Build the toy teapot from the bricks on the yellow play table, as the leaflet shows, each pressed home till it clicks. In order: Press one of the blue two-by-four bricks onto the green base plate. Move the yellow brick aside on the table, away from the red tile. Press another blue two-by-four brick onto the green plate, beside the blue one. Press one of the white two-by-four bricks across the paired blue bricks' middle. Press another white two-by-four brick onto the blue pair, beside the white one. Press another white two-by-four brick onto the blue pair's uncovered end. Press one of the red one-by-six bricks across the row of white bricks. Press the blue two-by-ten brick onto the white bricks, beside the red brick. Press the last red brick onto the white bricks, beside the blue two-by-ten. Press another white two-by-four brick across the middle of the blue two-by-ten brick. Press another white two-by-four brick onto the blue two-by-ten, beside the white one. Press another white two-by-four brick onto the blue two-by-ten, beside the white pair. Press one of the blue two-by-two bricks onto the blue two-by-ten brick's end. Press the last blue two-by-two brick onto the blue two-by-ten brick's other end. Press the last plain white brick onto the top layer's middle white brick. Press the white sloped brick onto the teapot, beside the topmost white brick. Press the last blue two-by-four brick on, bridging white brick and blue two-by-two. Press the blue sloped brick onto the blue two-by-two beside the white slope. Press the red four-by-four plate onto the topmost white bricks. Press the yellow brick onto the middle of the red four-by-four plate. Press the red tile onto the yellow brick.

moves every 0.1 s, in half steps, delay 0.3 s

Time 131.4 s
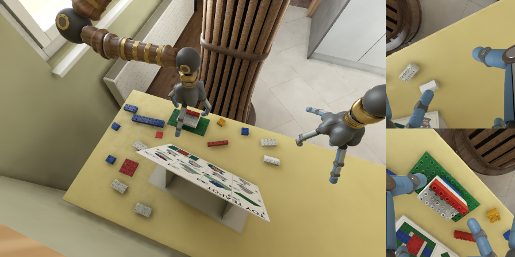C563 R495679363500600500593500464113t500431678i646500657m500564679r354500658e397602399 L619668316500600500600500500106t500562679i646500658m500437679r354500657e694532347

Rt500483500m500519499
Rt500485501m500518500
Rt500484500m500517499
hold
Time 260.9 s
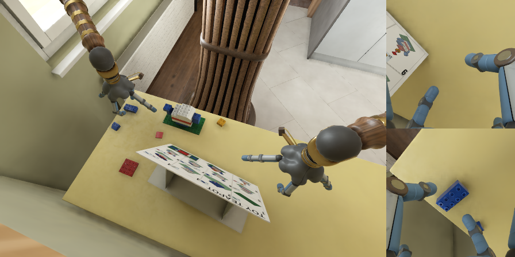C563 R418690377500600500469500405070t500456679i645500659m500545678r357500660e378577464 L579668287500600501536500593075t500547679i645500659m500452678r354500658e673571323

Rt500512500m500489500
Rt500512500m500489500 L501500502
Rt500505500m500488500
Rt500505500m500493500
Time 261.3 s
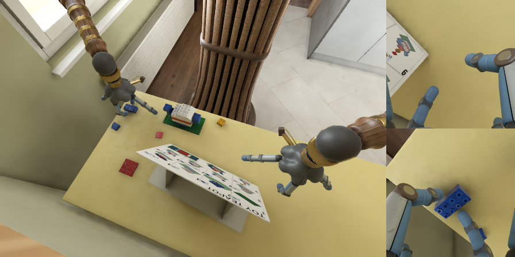C563 R418694377500600500469500405041t500471679i645500659m500532679r358500661e379580464 L579668287500600501536500593075t500547679i645500659m500452678r354500658e673571323

R500496500t500511494i499500500m500485492r498500498
R501486502t500522486i496500503m500471480r501500501
R502470501t500527481i492500506m500464473r505500504
R506446500t500525483i493500506m500465475r507500505
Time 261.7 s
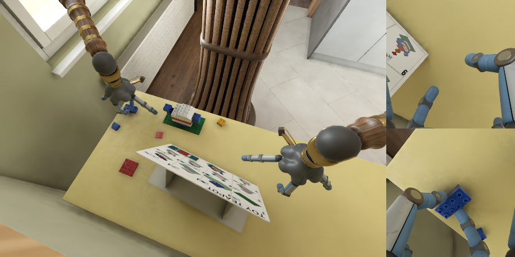C563 R418694377500600500469500405028t500477680i645500659m500525680r358500661e379580464 L579669287500600501536500593075t500547679i645500659m500452678r354500658e673571323

R512428499501502502500t500526482i495500504m501461472r508500506
R531416493t500526482i497500502m501460471r508500506
R553416489500502500500i497500502r508500505e488476472
R577434485r505500503e490494449
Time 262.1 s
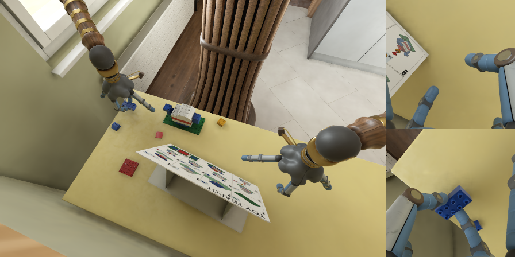C563 R419685377500600500469500405024t500480678i633500668m499525678r365500666e378577464 L579669287500600501536500593075t500547679i645500659m500452678r354500658e673571323

R594454480500502500500i497500502r502500501e495520431
R602474478r504500502e502542418
R606488477502502499500e508552409
R608496476501504498500e518558402
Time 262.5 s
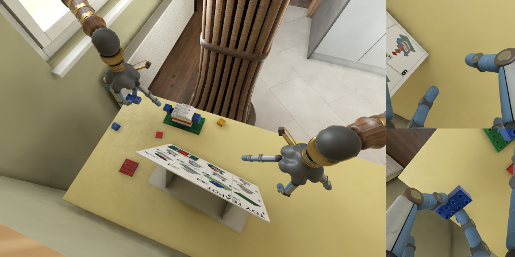C563 R432669374499600499467499405024t500481677i630500670m500525678r373500672e376572460 L579669287500600501536500593075t500547679i645500659m500452678r354500658e673571323

R606498477m500460470r505500502
R600500478
R592500481r505500502
R571500486500502500500r505500502
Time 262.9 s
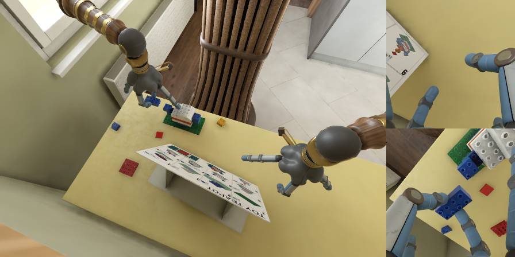C563 R455667368500600500465500406024t500481677i628500672m500525678r376500674e378583440 L579669287500600501536499593075t500547679i645500659m500452678r354500658e673571323

R545500492
R522498498498500499500
hold
hold
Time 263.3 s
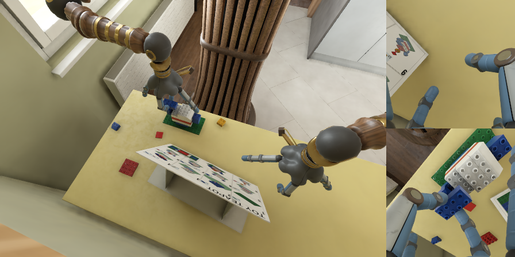C563 R473667364500600500464500407024t500480678i628500672m500524678r382500676e385595421 L579669287500600501536499593075t500547679i645500659m500452678r354500658e673571323

hold
R499502504
R500506506
R499516504
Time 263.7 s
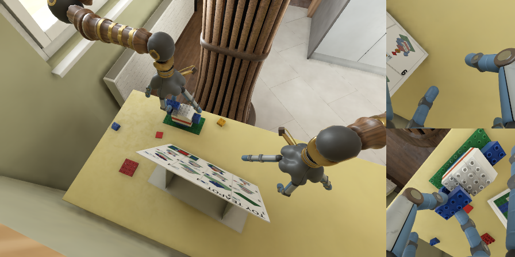C563 R475667364500600499464500407024t500480678i628500672m500524678r384500677e387597419 L579669287500600501536500593075t500547679i645500659m500452678r354500658e673571323

R499524502
R501524502
R502518501
R502510501
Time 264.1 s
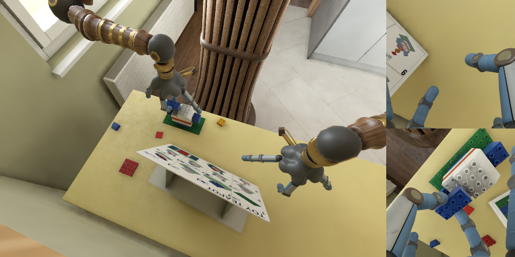C563 R475669364500600500464500407024t500480678i628500672m500524678r384500677e387597420 L579669287500600501536500593075t500547679i645500659m500452678r354500658e673571323

R501506502
R498502501
R498502499
R500502500
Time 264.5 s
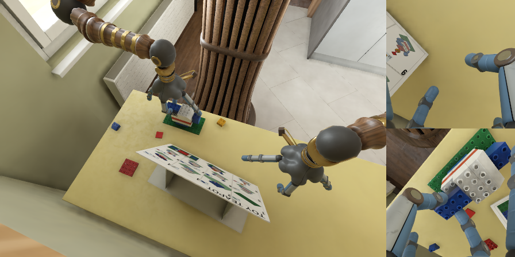C563 R475673364500600500464500407024t500480677i628500672m500524678r384500677e387599421 L579669287500600501536500593075t500547679i645500659m500452678r354500658e673571323

R502502501
R503502503
R504502505
R500502506e499496496
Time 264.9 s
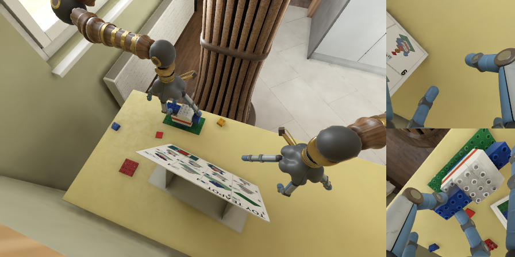C563 R475673364500600500464500407024t500480677i628500672m499524678r384500677e387599421 L579669287500600501536500593075t500547679i645500659m500452678r354500658e673571323

R498500507
R497502503
R498506501
R498512501
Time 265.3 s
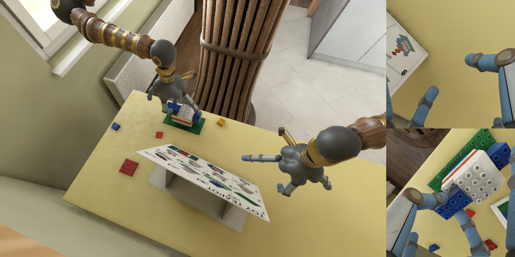C563 R475673364500600499464499407024t500480677i628500672m499524678r384500677e387599420 L579669287500600501536500593075t500547679i645500659m500452678r354500658e673571323

R498518501
R500518500
R498518501
Rt500527482m501461473 L498498501500502500500
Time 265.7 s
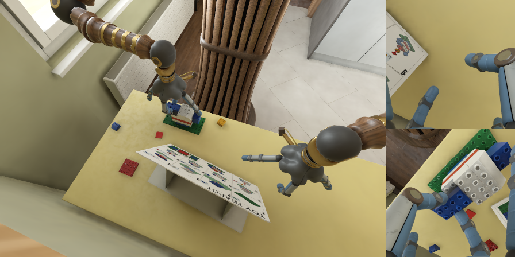C563 R475674365500600499464500407024t500480677i628500672m499524677r384500677e387598421 L579669287500600501536500593075t500547679i645500659m500452678r354500658e673571323

R498514501
R498508501
R498502501
R498500501
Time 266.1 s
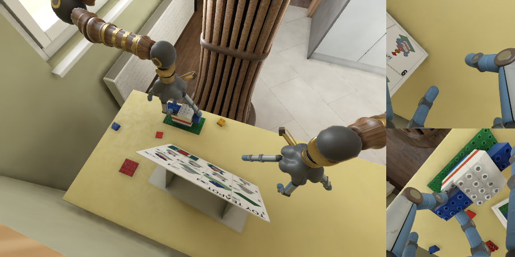C563 R475675365500600499464500407024t500480677i628500672m499524677r384500677e387599421 L579669287500600501537500593075t500547679i645500659m500452678r354500658e673571323

hold
hold
hold
Rt500514492m500479488
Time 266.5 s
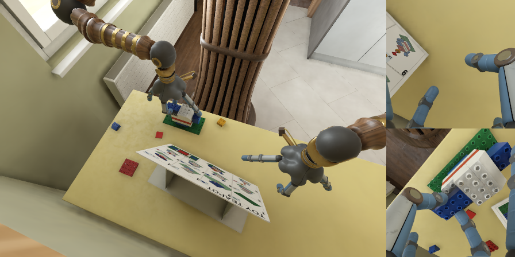C563 R475674364500600500464500407024t500480677i628500672m500524677r384500677e387599421 L579669286500600501537499593075t500547679i645500659m500452678r354500658e673571323

R500498500t500499500m500499500
Rm500501500
Rt500499500m500501500
R499498502t500499499m500502499
R499494502t500498499m500502499
R499474502t500489500i507500495m500510500r488500494
R497454503501498502500t500482501i510500493m500515501r480500489
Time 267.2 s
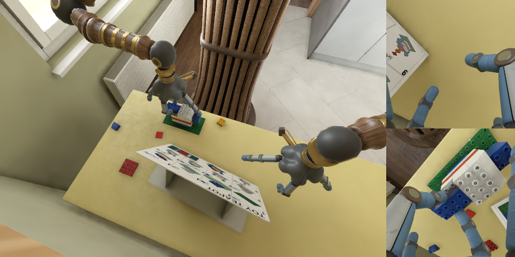C563 R475674364500600500464500407029t500478678i628500672m499526678r384500677e387599421 L579669286500600501537499593075t500547679i645500659m500452678r354500658e673571323

R485438506501486502500t500479502m500519502r480500488
R469436509501474504500t500486501i509500493m501512501r483500488
R451462511501468504500i507500494r488500491e465430510
R438494515501464504500m500502500r491500493
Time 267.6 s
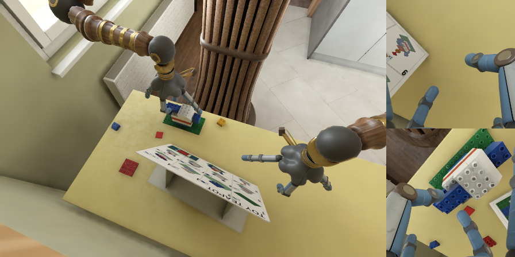C563 R475668364500600500465500406046t500468678i632500669m499534677r375500672e387597420 L579668286500600501537499593075t500547679i645500659m500452678r354500658e673571323

R432516517502464506500i505500496
R433528514502466506500i505500496
R434530510501466504500r499500499
R435530504499464504500i505500496
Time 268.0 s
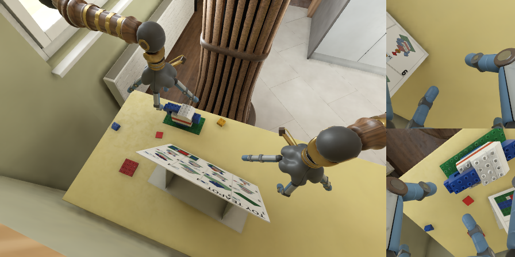C563 R465660367497600500488499401072t500454679i639500663m500546678r356500659e379583423 L579669286500600501537499593075t500547679i645500659m500452678r354500658e673571323

R435530499499464504500
R436530493499466504500e487454514
R434528487497466505500e491456507
R436526485497466505500i502500498e491456505
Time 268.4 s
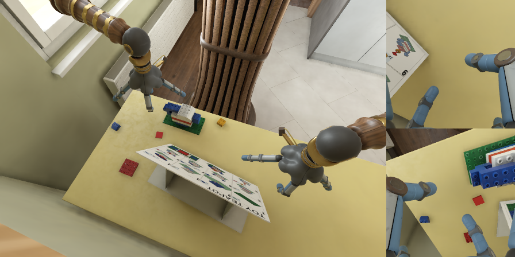C563 R450667368493600499516500401073t500454679i644500659m500546679r354500658e375572431 L579668287500600501537500593075t500547679i645500659m500452678r354500658e673571323

R437526482497466505500
R438524478497464505500
R437524476497464505500i503500497
R439522473495466504500
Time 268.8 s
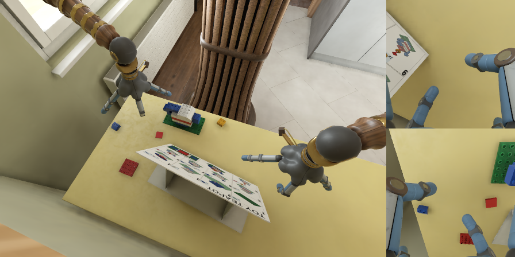C563 R435674365491599496542500409073t500454679i644500659m500546679r354500658e372562434 L579669286500600501537499593075t500547679i645500659m500452678r354500658e673571323

R441522473495466504500
R440522471495466504500
R442522470495466504500
R443520474497470503500e499494498
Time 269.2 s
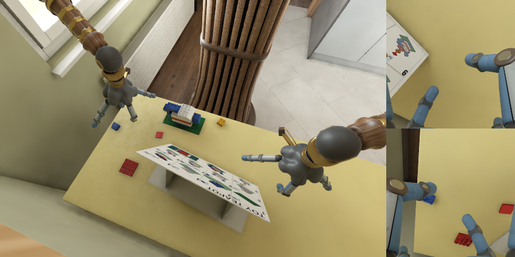C563 R421680359490599491566500424073t500454679i644500660m500546679r354500658e371555433 L579669286500600501537499593075t500547679i645500659m500452678r354500658e673571323

R452516478497480503500e501516510
R467512484498492501500e501520510
R483504492498498501500
R496500499
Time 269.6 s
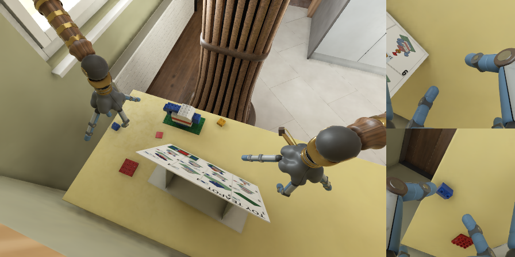C563 R408685353490599486583500444073t500454679i644500660m500546679r354500658e371551432 L579668286500600501537499593075t500547679i645500659m500452678r354500658e673570323

hold
hold
R505524503t500502500i502500498m500498500
R507546502t500508500m500492500
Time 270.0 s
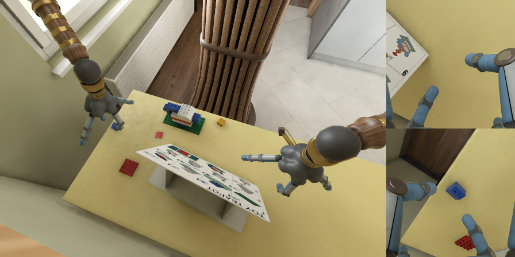C563 R403687350491598485585500448073t500454679i644500660m500546679r354500658e371553434 L579668287500600501537500593075t500547679i645500659m500452678r354500658e673570323

R504540501t500511500m500489500
R502522501t500511500m500489500
Rt500511500m500488500
Rt500511500m500488500
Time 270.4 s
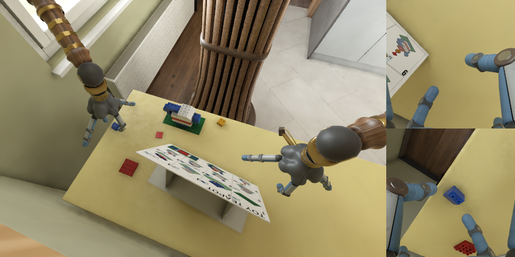C563 R403692350490598485585500447068t500456679i643500660m500544679r354500658e371558433 L579669287500600501537499593075t500547679i645500659m500452678r354500658e673571323

Rt500512500m500488500
Rt500512500m500488500
Rt500504498m500494497r501500501
Rt500512493i499500500m500481489r505500504
